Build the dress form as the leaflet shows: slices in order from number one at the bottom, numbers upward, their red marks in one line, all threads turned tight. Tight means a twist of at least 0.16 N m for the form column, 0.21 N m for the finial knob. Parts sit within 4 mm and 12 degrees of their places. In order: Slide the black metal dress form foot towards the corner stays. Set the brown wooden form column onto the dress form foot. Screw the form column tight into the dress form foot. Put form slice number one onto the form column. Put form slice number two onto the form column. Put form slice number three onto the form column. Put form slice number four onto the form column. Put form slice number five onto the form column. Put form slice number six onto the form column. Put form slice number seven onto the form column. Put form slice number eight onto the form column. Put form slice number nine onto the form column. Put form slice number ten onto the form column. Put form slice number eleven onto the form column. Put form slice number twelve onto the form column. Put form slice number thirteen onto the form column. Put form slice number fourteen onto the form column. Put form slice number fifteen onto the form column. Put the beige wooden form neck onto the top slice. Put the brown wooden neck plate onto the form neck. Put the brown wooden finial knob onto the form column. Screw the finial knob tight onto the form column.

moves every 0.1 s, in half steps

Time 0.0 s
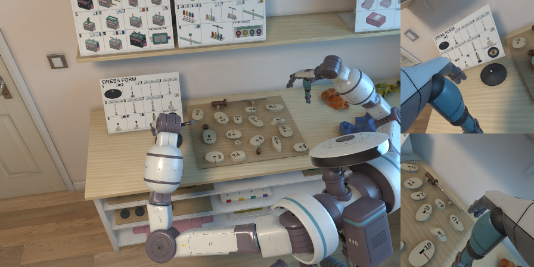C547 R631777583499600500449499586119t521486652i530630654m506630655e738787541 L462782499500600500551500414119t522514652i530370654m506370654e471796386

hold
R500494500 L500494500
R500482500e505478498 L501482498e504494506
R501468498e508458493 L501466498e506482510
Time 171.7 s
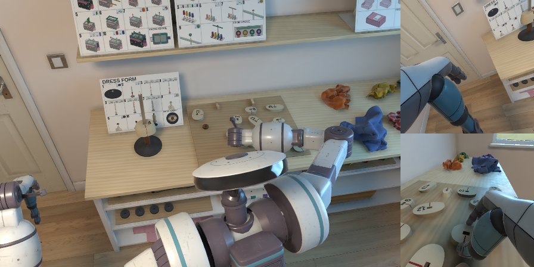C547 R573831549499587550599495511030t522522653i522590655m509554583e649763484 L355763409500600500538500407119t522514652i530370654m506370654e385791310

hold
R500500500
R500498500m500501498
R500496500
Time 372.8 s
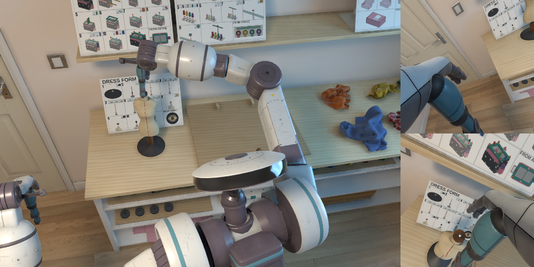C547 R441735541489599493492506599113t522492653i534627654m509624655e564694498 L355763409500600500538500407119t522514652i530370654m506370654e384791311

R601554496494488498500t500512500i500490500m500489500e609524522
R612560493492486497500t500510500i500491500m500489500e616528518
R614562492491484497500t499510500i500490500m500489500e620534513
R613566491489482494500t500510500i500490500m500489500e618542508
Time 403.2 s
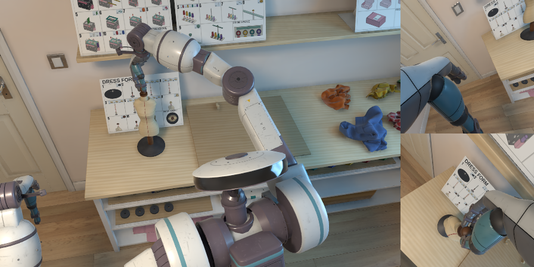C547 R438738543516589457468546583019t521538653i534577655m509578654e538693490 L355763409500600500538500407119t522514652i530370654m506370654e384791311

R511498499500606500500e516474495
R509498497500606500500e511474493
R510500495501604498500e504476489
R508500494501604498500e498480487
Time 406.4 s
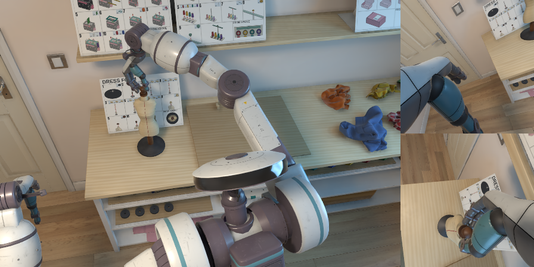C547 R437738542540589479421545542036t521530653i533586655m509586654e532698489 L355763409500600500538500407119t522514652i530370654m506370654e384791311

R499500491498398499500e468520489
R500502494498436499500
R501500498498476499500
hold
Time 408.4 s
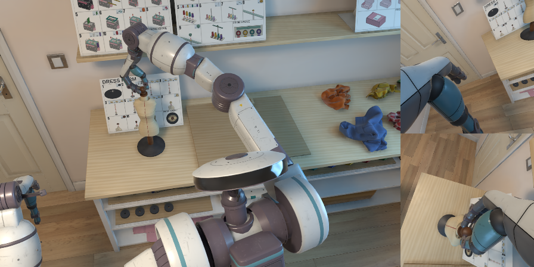C547 R437738542545589490413546518020t521537653i534576655m509578654e529700488 L355763409500600500538500407119t522514652i530370654m506370654e384791311

R504500508502574501500t502510497i499493498e529482508
R508500509502590501500t502512497i499492498m500494498
R510500508501600503500t503513497e539474511
R511500506501604503500m499493498e535472508
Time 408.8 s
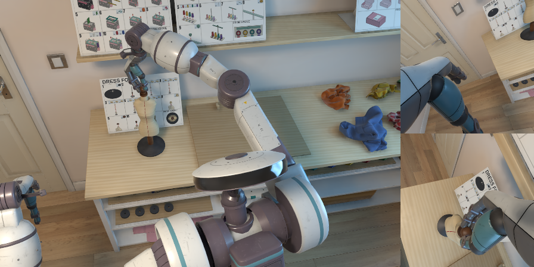C547 R437739543531589466440546565019t521537653i534575655m509578654e534696490 L355763409500600500538500407119t522514652i530370654m506370654e384791311

R512500502500604500500e529470501
R513500500500604500500i498491497e523472499
R511500499502604501500e520474498
R511500498502604501500e514476496
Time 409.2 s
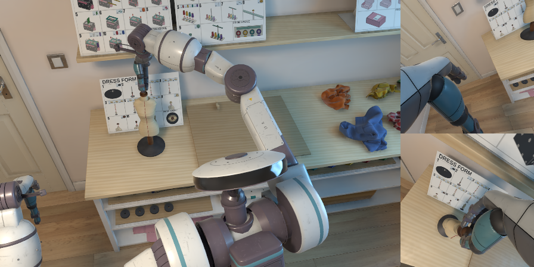C547 R438739543503589454493546588018t521538653i535576655m508577654e540691490 L355763409500600500538500407119t522514652i530370654m506370654e384791311

R511498493501606498500e503478491
R509500492501606498500e496480488
R508500490501604498500e492482487
R506498489501604498500e488486485
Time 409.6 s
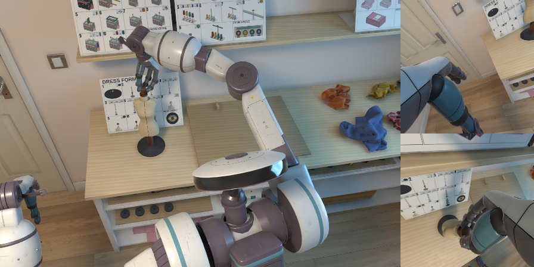C547 R438739543470589465557546568018t522538653i535576655m508577654e541686488 L355763409500600500538500407119t522514652i530370654m506370654e384791311

R504500489500604500500e479488487
R502500488500604500500e477492486
R500498487499598497500e471502486
R499498491499562497500e476502490
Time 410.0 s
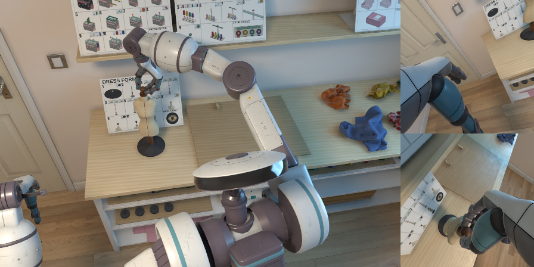C547 R439739542453588495588547511018t522538653i535576655m508577654e537685486 L355763409500600500538500407119t522514652i530370654m506370654e384791311

hold
hold
R501498498498500499500
hold
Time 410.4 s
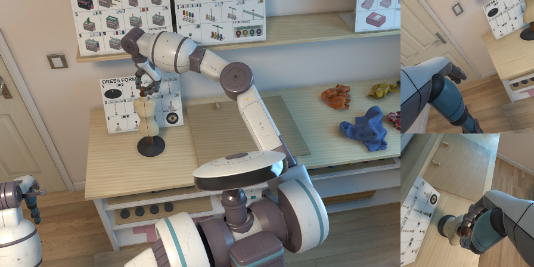C547 R439739542454589503589546494018t522538653i535576655m508577654e536685485 L355763409500600500538500407119t522514652i530370654m506370654e384791311

hold
R500498500500496500500t501510497i498493498m500496498
R499498502500492500500t500503499i499498499m500499499
R499498502500486500500t500499500i500501500m500501500
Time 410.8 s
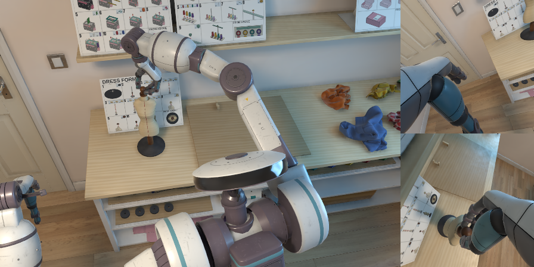C547 R439739542454589502589546495019t522537653i534576655m508577654e535685485 L355763409500600500538500407119t522514652i530370654m506370654e384791311

R499498502500476500500
R500500506500454500500t500499500
R499500508500430500500t500499500i500500499m500501500e515500507
R497500509500410500500t500497500i500502500m500503500e514502509
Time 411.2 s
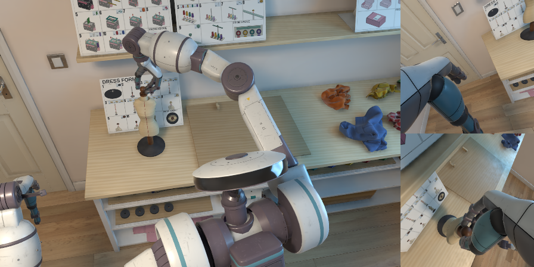C547 R439739543456589487586546523022t522536653i535578655m508578655e537686486 L355763409500600500538500407119t522514652i530370654m506370654e384791311

R493500508500396500500t500493500i500508500m500507500e516506510
R491502508500390500500i499510499m500508499e513512511
R491502508502390501500t500497500i499505499m500505500e511514512
R490502505501392503500e508518513
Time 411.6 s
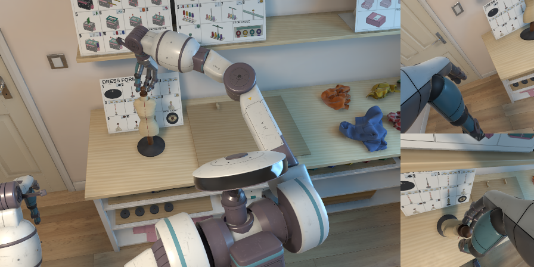C547 R438739543474589462552546572036t522530653i534587654m508586654e539688488 L355763409500600500538500407119t522514652i530370654m506370654e384791311

R489498502499392502500m501499500e503522509
R489498501499390502500i500499500e495524509
R491502497500390500500e491528508
R491502495500390500500e486526504
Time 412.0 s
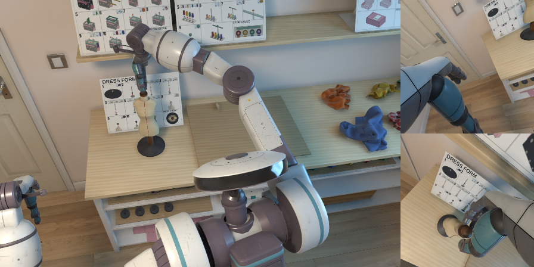C547 R437738543514589456476546585036t522530653i534586654m509586654e537693490 L355763409500600500538500407119t522514652i530370654m506370654e384791311

R491502495499392502500e480524502
R492500493499392502500e475524500
R495502490498390499500e473524493
R498502489498390499500e469522492
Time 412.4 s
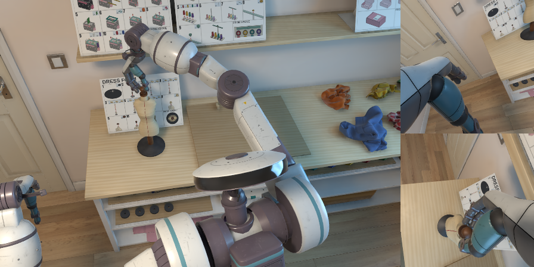C547 R437739542538589475426546550036t522530653i534586654m509586654e532698489 L355763409500600500538500407119t522514652i530370654m506370654e384791311

R499500491498398499500e470520490
R498500493500434500500
hold
hold
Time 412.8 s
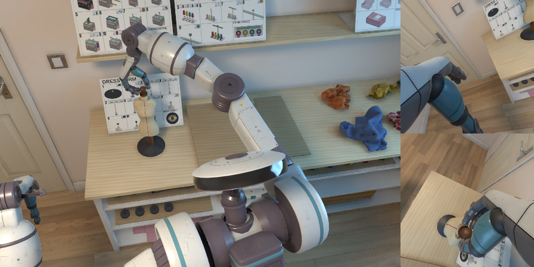C547 R437739542546589501411546500035t522530653i534586654m509586654e529700488 L355763409500600500538500407119t522514652i530370654m506370654e385791311

hold
R501500504t499501500m500499500
R500502506498502499500t499505500i500496500m500496500
hold
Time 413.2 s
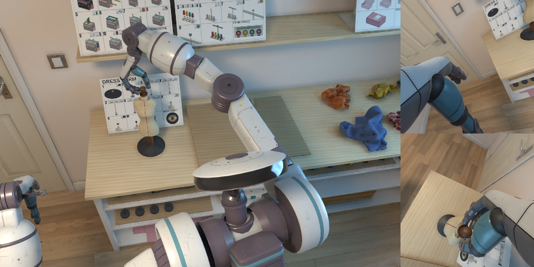C547 R437739543546589500411546501033t521531653i534585654m509584654e527701488 L355763409500600500538500407119t522514652i530370654m506370654e385791311

R500500500500502500500t500504500i500496500m500496500
R500498500500504500500t500504500i500496500m500496500
R500500500500506500500t500504500i500496500m500496500
Rt500504500i500496500m500496500
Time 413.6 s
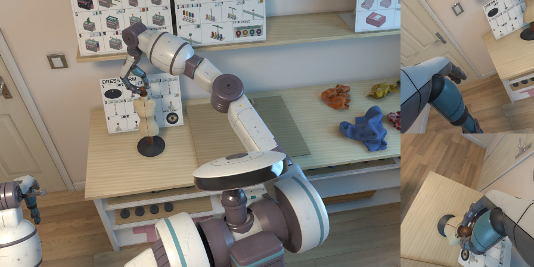C547 R437739542546589498411546503023t521536653i534579654m509579654e527701488 L355763409500600500538500407119t522514652i530370654m506370654e385791311

R500500500500504500500t500499500i500496500m499500500
R499500502500506500500i500499500m500501500
R501500503500512500500t501506498m500498499
R501500503500522500500t501512497i499498499m500495498
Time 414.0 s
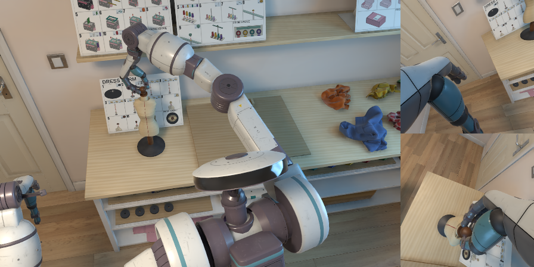C547 R437739543546589496411546507022t521536653i534578655m509579654e528701488 L355763409500600500538500407119t522514652i530370654m506370654e385791311

R503500503500536500500t501508498i499499499m500497499
R503500505500556500500t501508499i499497499m500496499
R504500508502574501500t501509498i499496499e529480508
R506500508502588501500t502510498i499495499m499494498
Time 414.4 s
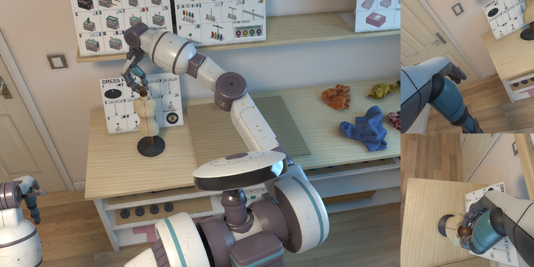C547 R437739543541589479421546540020t521538653i534578654m509578654e531699489 L355763409500600500538500407119t522514652i530370654m506370654e384791311

R506500506502598501500t502512497
R508500507501604503500t502513497i499494499m499493498e535474508
R511500504501606503500i499494498e537466504
R512500502502606501500e528468499
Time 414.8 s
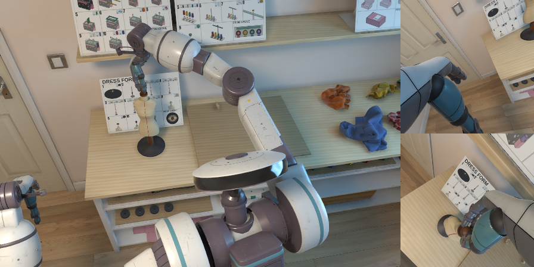C547 R438739543516589457468546583019t521539653i534578655m508578654e538694490 L355763409500600500538500407119t522514652i530370654m506370654e384791311

R511500499500604500500e518474496
R509500499500604500500e511476493
R509500497500604500500e505476491
R508500494503604499500e498478489
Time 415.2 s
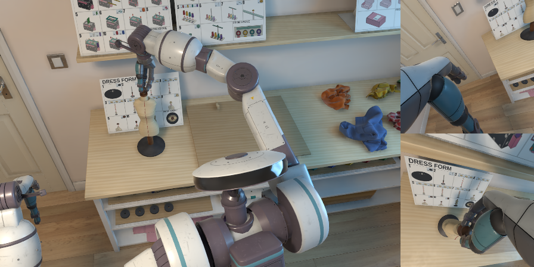C547 R438739543481588457534547582019t522539653i534579654m508577655e541688489 L355763409500600500538500407119t522514652i530370654m506370654e385791311

R509500492501606498500e490482486
R507500492501606498500t500512496i499493498e484486486
R505500491501604498500e479492487
R504500489501604498500e473492485
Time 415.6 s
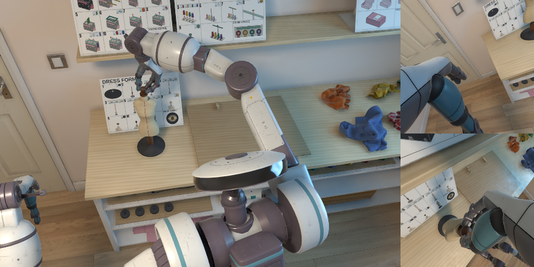C547 R438739542457589483582546535019t522539653i534578654m508577654e539685487 L355763409500600500538500407119t522514652i530370654m506370654e384791311

R501500490498598499500e473500487
R501498492498562499500
hold
hold
